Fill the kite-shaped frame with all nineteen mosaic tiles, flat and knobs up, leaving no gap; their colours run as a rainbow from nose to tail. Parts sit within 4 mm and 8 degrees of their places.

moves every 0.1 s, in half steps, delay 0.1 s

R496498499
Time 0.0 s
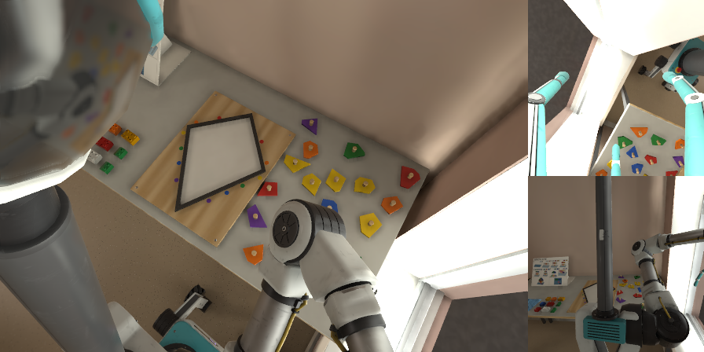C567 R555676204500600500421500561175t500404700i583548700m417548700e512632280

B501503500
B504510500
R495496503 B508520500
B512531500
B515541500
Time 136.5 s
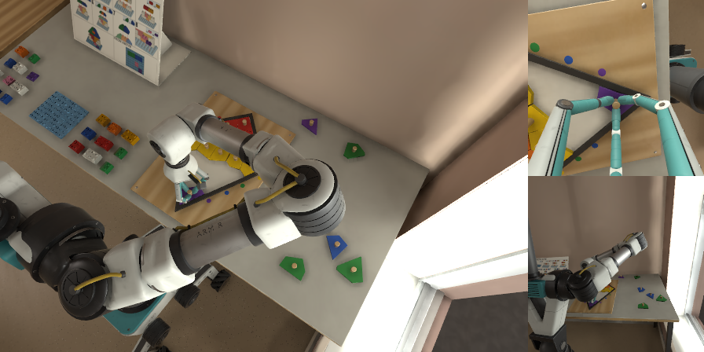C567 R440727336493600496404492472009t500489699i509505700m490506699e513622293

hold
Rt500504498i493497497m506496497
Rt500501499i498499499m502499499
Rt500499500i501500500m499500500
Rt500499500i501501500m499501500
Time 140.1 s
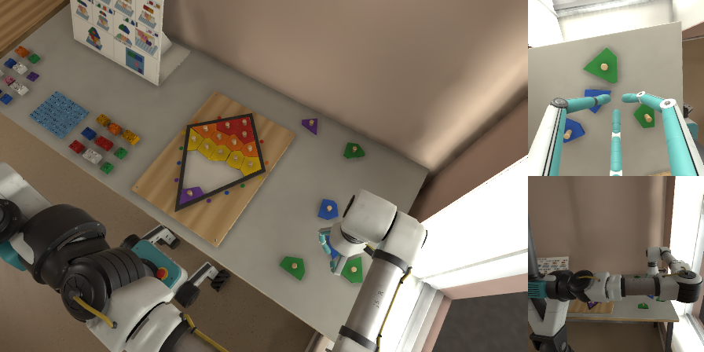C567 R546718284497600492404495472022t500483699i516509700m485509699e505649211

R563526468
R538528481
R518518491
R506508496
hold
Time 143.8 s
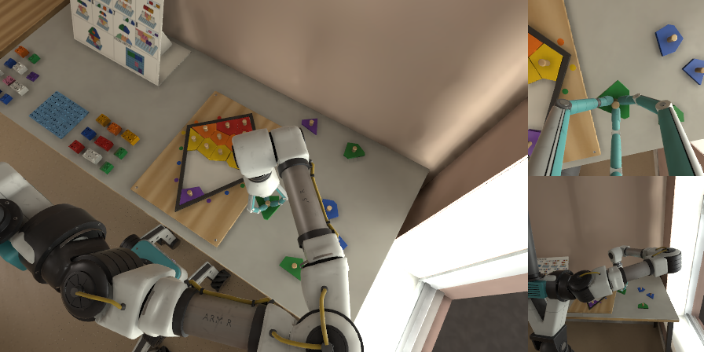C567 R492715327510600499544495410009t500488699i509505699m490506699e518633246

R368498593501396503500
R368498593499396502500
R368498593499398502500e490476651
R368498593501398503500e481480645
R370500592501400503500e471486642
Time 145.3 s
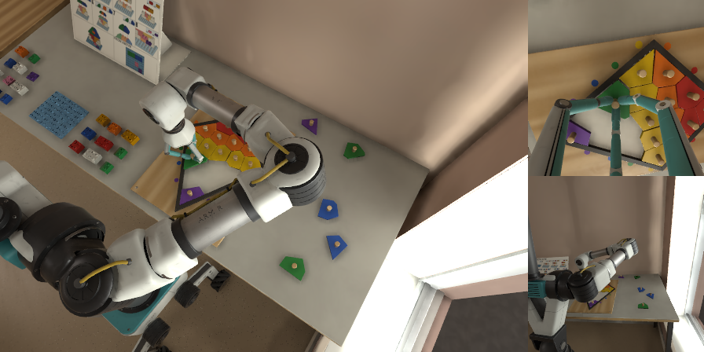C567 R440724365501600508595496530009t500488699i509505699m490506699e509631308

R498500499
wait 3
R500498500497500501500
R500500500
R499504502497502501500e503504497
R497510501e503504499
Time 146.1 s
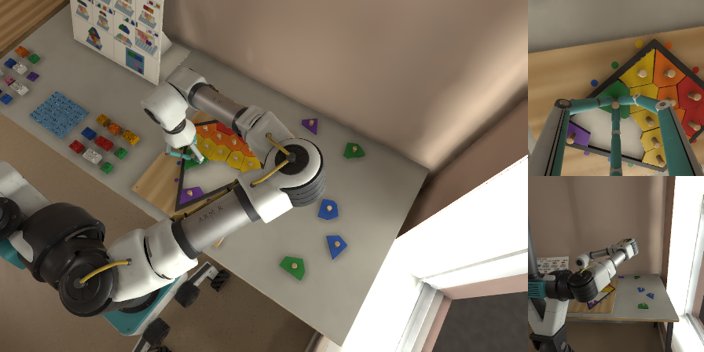C567 R441725365501600507595497530009t500488699i509505699m490506699e509632308

R497512503e499504502
R497510503
R495506503
hold
hold
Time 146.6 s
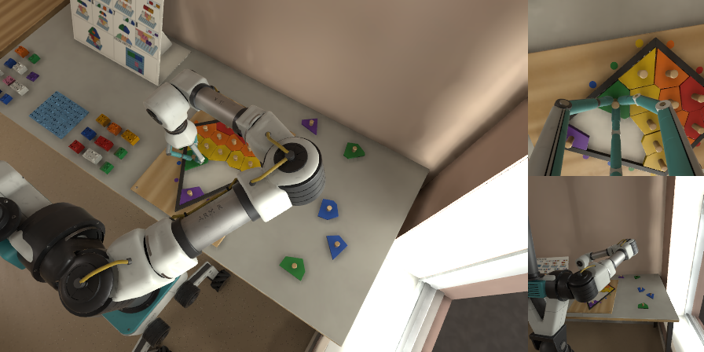C567 R441727365500600507596498529009t500488699i509505699m490506699e509632309

hold
Rt500504499i495497498m506497498
Rt500501499i498499499m502499499
Rt500499500i501500500m499500500
Rt500499500i501501500m499501500
Rt500498500i501501500m498501500
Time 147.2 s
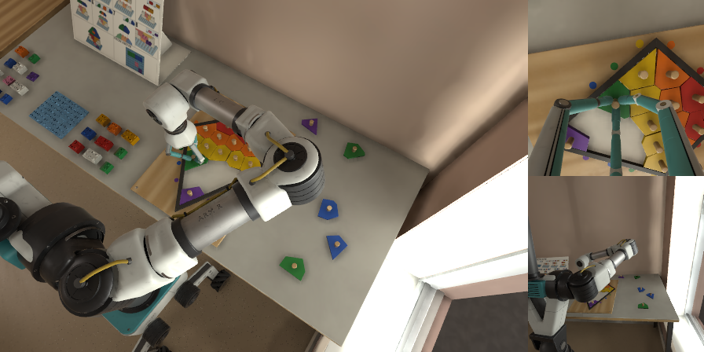C567 R441727366500600507596497529012t500487699i510505699m489506699e509632309

Rt500497500i502501500m498501500
Ri502501500m498501500
Ri504502500m498501500
R498496499t500499500i503502500
R498482499
R500466500m499501500
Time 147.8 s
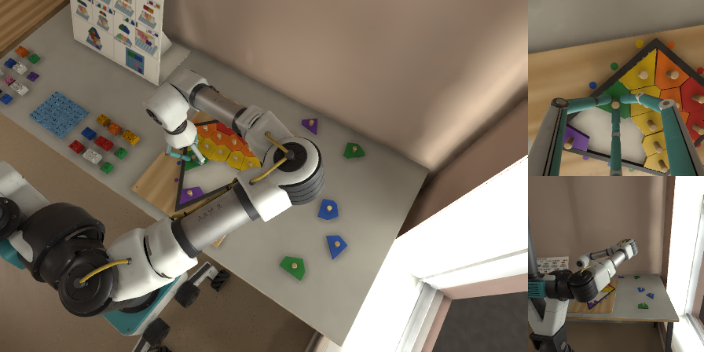C567 R441727366500600507596497529020t500484699i515508699m486508699e509632309

R506456502500498500500
R515456507501496498500
R537462515501494498500
R561470520501490496500
R593480531504486495500
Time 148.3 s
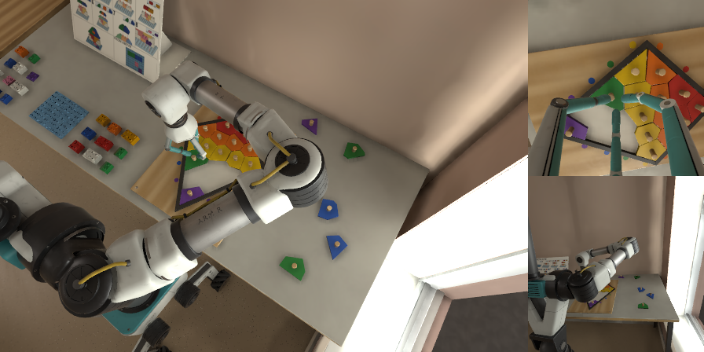C567 R445719367501600507595497532021t500483699i515508699m485509699e510629304

R618486539504482493500e526506441
R635492545505480491500e523508444
R642494548503478491500e518508453
R644496548503478491500
R645498546503478491500
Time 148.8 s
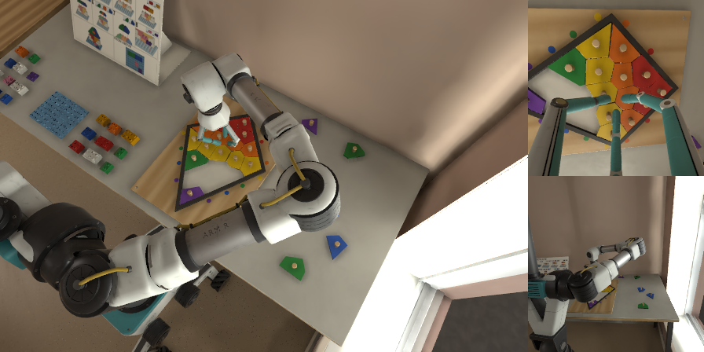C567 R472717376504599510589491545021t500483699i515508699m485509699e515630293

R643500546506478489500
R642498548506476489500
R644496548504478489500
R644496548504478489500
R642500548504478489500e499514516
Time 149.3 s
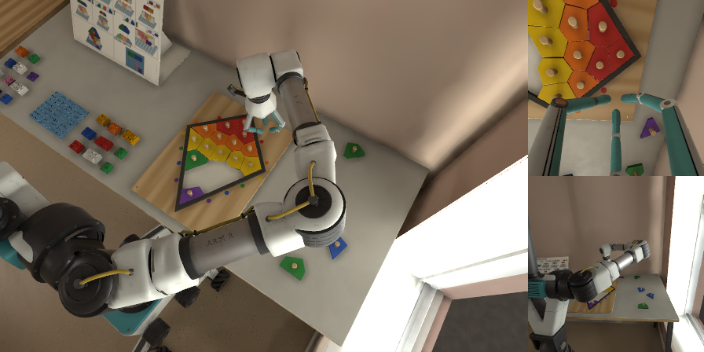C567 R503717387509599514580485558021t500483699i515508699m485509699e516634291

R637502546504478489500
R619510540504482489500
R597520532503486491500
R564526522503490492500
R540528513
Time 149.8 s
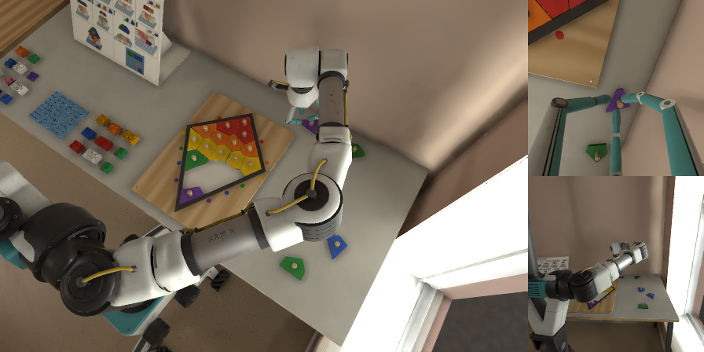C567 R530719396512598517570479568021t500483699i515508699m485509699e516638295

R519518506501496496500
hold
hold
hold
R496508499
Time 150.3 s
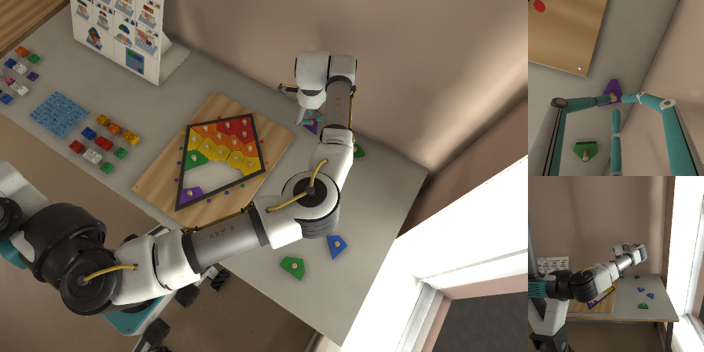C567 R534723397514597518568478570021t500483699i515508699m485509699e515640296

R496518499
R496530499
R496530499t500501500i498499500m502499500
R496522499t500503500i496498500m504498500
R498510499i496498500
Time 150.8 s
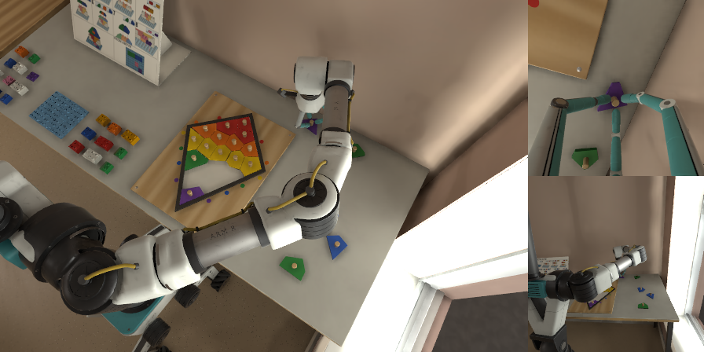C567 R534728397514597518568478570018t500484699i513507699m487508699e516642296

Rt500503500i496498500m503498500
Rt500503500i496498500m503498500
Rt500503500i496498500m504498500
Rt500499500i498499499m501499499
Rt500504498i493496497m506496497
R496494499t500506498i491495496m508495496
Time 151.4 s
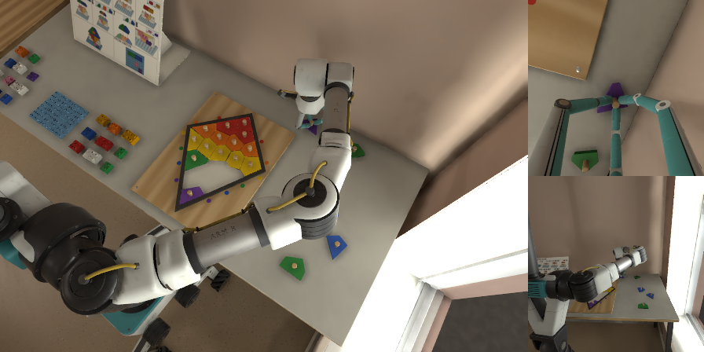C567 R534729397514597518568478570011t500487699i509505699m489506699e516643296

R496482499m508496497
R496464499i493496497
R491448497500506500500
R484440492500512500500
R465442484500528500500
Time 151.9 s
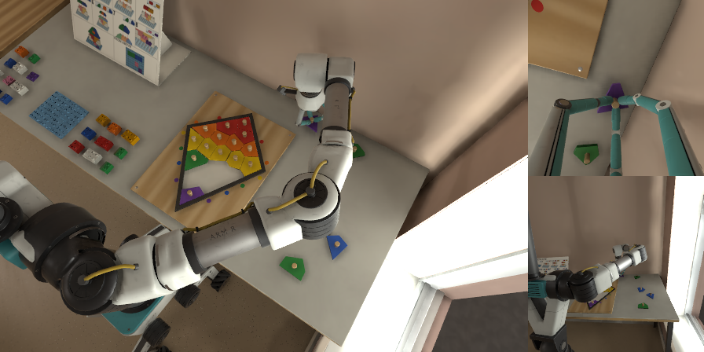C567 R533722397514597518570478568010t500488699i509505699m490506699e516639295

R447448476500546500500
R420462463498568499500e494458498
R400474454498588499500e491460508
R385484447498600499500e488464517
R380492443500608500500e486472523
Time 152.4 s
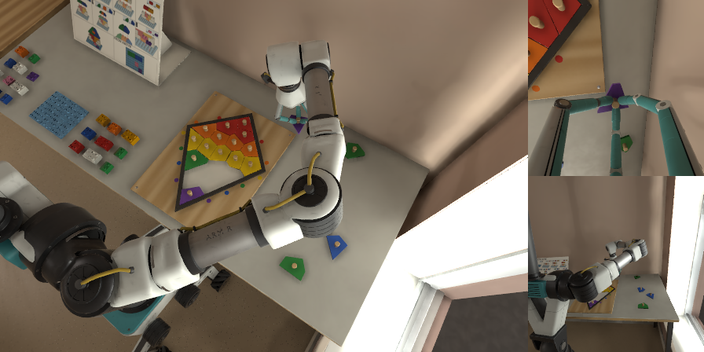C567 R517714388521597508594477526010t500488699i509505699m490506699e514630295

R378496442500612500500e484476528
R377498440500614500500
R377500440499614502500
R379498440500612500500
R381496441500612500500
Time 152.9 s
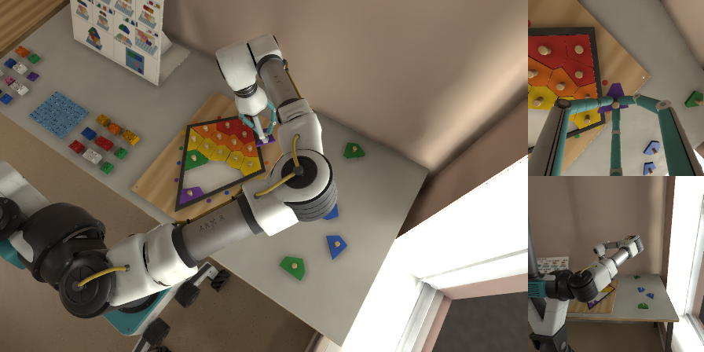C567 R491714375521597491583478448010t500488699i509505699m490506699e511626301

R381498441498612499500e490498522
R383498440497614501500e492498516
R381498439499614502500e495496509
R382498437500614500500
R382498437500612500500
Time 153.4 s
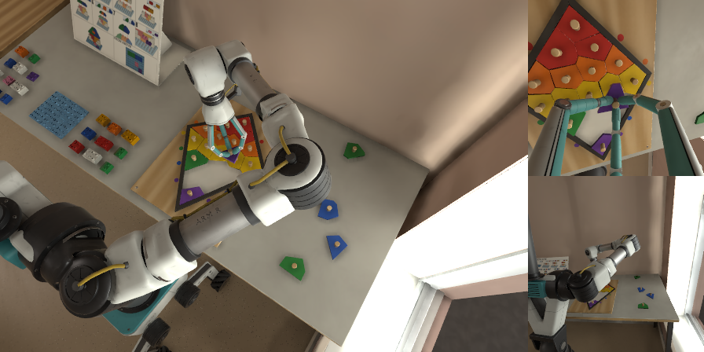C567 R465714361507598479518478404010t500488699i509505699m490506699e509625304

R386500437499610502500
R391502440499604502500
R406508447499592502500e508500484
R424516458497574501500
R446524471497552501500
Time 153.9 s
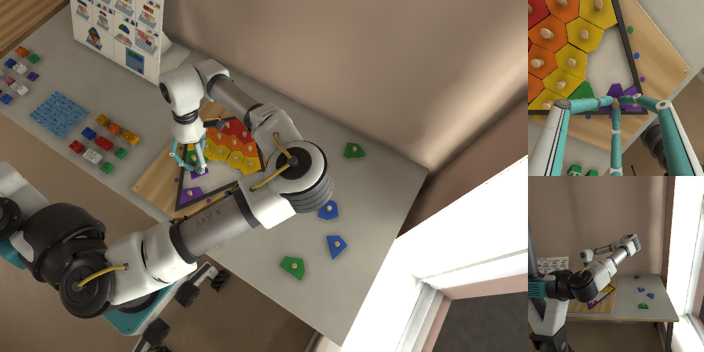C567 R443716349492598480450478416010t500488699i509505699m490506699e510625303

R466532482499532502500
R482538492500516500500
R491538495
R496526499500502500500
R498512499
